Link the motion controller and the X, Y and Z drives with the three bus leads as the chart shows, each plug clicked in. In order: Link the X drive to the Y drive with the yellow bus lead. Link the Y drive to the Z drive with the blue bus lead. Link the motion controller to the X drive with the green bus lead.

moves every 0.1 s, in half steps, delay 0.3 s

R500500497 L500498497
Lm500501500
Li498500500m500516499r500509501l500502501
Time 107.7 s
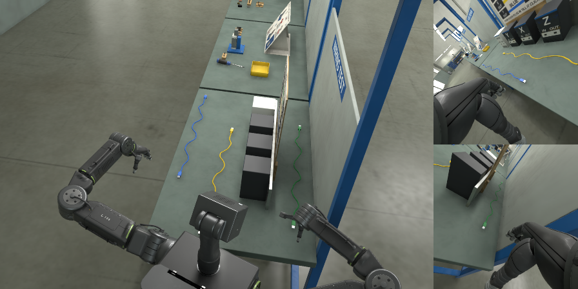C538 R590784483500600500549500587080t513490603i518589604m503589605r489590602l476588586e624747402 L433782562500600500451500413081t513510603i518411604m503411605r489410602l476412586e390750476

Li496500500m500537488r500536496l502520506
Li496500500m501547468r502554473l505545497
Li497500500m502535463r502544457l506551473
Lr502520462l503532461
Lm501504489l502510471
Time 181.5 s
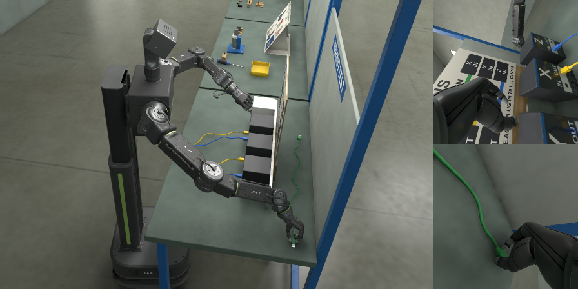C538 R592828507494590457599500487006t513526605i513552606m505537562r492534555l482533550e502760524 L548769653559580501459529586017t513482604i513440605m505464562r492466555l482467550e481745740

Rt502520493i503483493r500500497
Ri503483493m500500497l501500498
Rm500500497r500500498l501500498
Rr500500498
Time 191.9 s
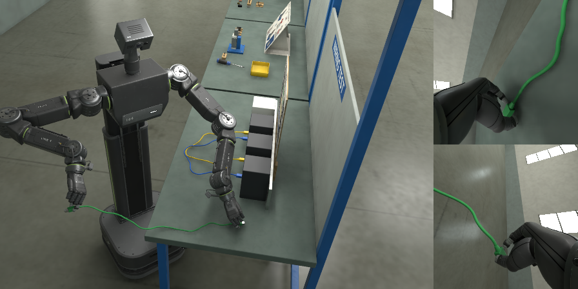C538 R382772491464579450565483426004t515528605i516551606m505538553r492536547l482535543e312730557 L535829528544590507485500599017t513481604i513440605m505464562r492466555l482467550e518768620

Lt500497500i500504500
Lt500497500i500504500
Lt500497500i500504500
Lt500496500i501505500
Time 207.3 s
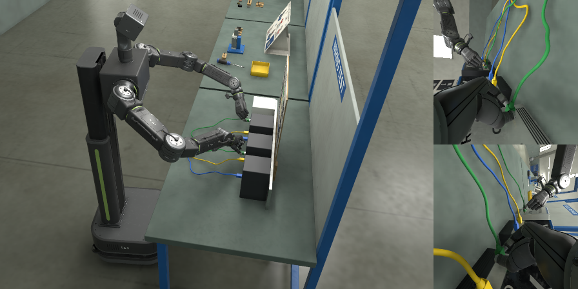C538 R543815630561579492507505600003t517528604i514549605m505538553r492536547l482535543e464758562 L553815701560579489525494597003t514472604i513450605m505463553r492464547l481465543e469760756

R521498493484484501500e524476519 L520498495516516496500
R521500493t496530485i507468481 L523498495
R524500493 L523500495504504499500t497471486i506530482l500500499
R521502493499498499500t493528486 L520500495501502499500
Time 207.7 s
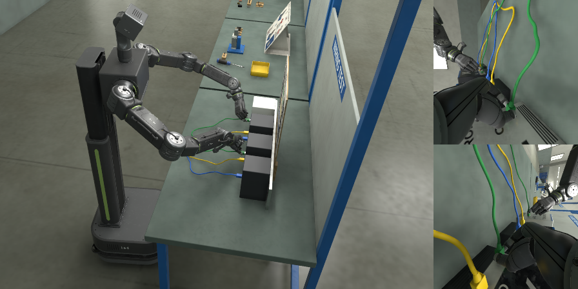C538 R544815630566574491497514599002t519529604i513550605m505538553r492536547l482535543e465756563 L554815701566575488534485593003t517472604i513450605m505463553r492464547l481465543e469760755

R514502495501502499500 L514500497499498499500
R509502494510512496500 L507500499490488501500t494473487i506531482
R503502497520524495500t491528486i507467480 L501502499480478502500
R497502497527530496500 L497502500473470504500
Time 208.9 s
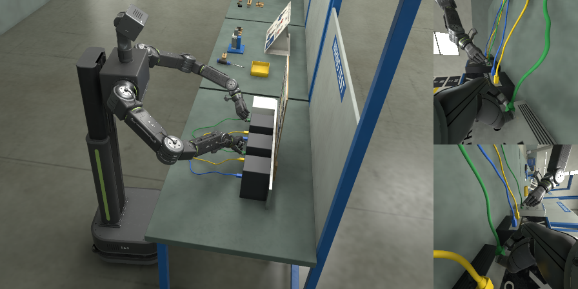C538 R544815629566575491513500599003t515528604i513550605m505538553r492536547l482535543e462761561 L555815700566574489518499598003t513472604i513450605m505463553r492464547l481465542e467763757

hold
R503496500t498524490i505474486 Lt499478491i504525488
Rt499508498i502490497 L500498497t499492498i501509497
Rt500499500i500501500 L500496497t500501500i500499500
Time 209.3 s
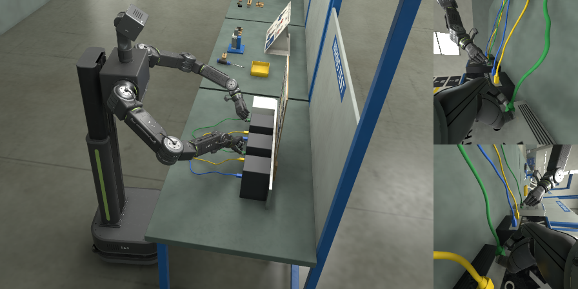C538 R544815629566575491514500599003t514528604i513550605m505538553r492536547l482535543e462761561 L555815700566574488518500598003t513472604i513450605m505463553r492464547l481465542e467762757

R500492500 L499492499t500501500
R489472500t499499500i499502500 L490472501t500501500i500498500
R473450501t499499500i499502500 L476450507t500501500i500498500
R446430499t499496500i499505500m500500501r500499501l500499501 L452428516t500505500i500494500m500500501r500501501l500500501
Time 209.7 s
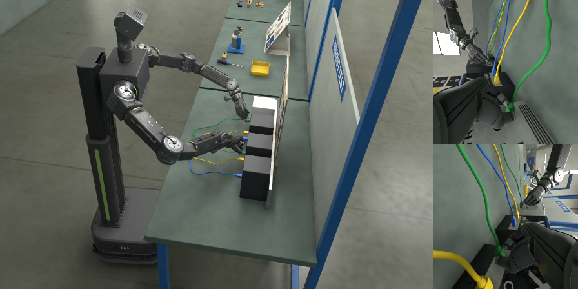C538 R545815629566575491514500599006t515525605i514551606m505538553r492536547l482535543e462761561 L555815700566574488518500598006t513474604i513448605m505463553r492464547l481465542e467762757

R424420496t499490500i499511500m500501503r500498503 L429420527t499511500i499489500m500501504l501502502
R408420491t499486500i500515500m500499505r500499505l500498504 L416418534t499515500i499485500m500501506r500502505l501501503
R404422490t499484500i500516500m500497505r500499504 L412422538t499515500i499485500m500501506r500501504l501502505
R407430490m500499506 L414430538t500510500i500490500m500500505
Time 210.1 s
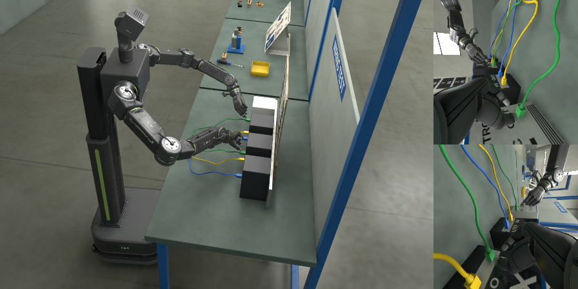C538 R539806629566574491514500599011t514523605i513555606m505538553r492535548l482535543e460759558 L550807702566574488518499598012t513477604i513444605m505463554r492464547l481465543e464758762

R414438489t500494500r500500502l501500501 L422438534r500500502
R425446492m500501503r500500502l501500501 L432446530
R438456493l500500501e474470473 L443456524m500500501r500500502l500500502
R459472495r500500502l500500501e485478484 L463470516
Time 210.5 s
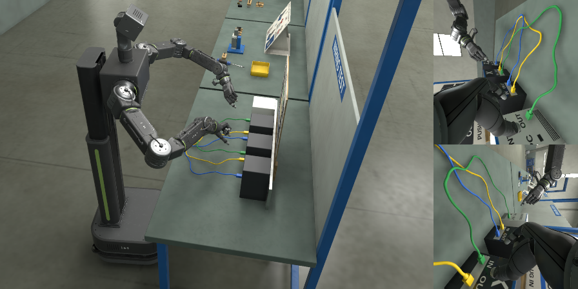C538 R524793628567574491514500599035t512506605i512572606m505536560r492534552l482533547e451755549 L535793708566574489518499598035t512493604i513428605m505464561r492466552l482467548e453750775

Rl500500501 L481486507r500500502
Rl500500501
Rl500500501
Rl500500502 Lr500500501
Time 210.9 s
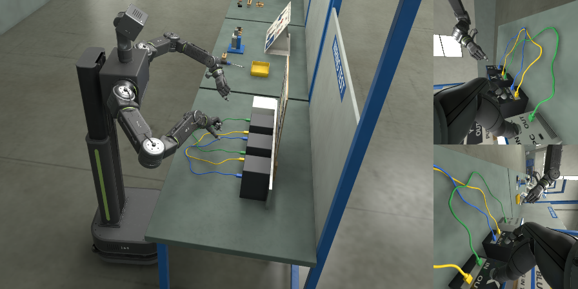C538 R514786627567574491514500599037t513505605i512573606m505537562r492534554l482533548e446750543 L527786712566574488518499598036t512494604i513427605m505464562r492466554l482467550e444744781

hold
hold
R497498500 L497498500
hold
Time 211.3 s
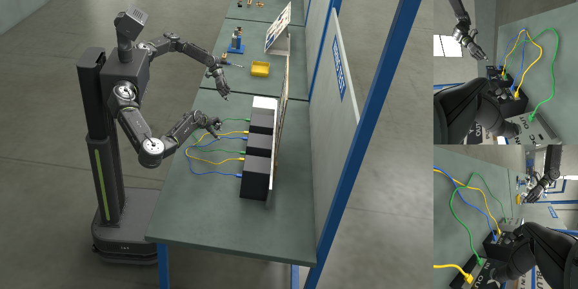C538 R514786626566575491514500599037t513505605i512573606m505537562r492534555l482533550e446750543 L527786712566574488518500598036t512494604i513427605m505464562r492466555l482467550e443744782

hold
hold
hold
hold
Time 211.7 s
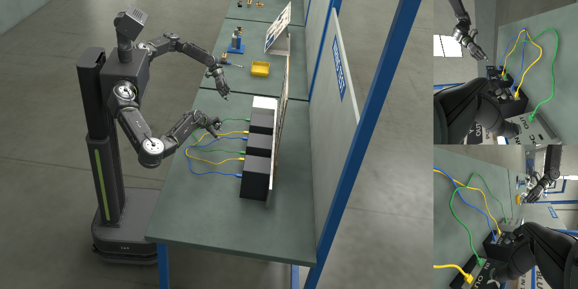C538 R514786627566575491514500599037t513505605i512573606m505537562r492534555l482533550e446750543 L526786712566574488518500598036t512494604i513427605m505464562r492466555l482467550e443744782

hold
hold
hold
hold
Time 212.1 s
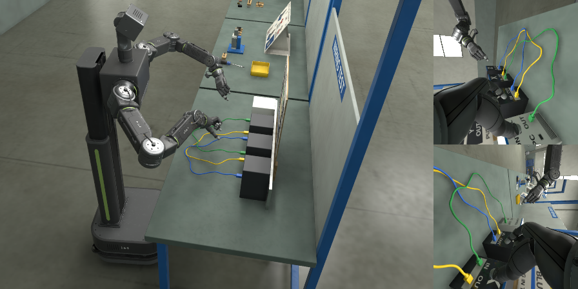C538 R514786627566574491514500599037t513505605i512573606m505537562r492534555l482533550e446750543 L526786712566574488518500598036t512494604i513427605m505464562r492466555l482467550e443744782

done
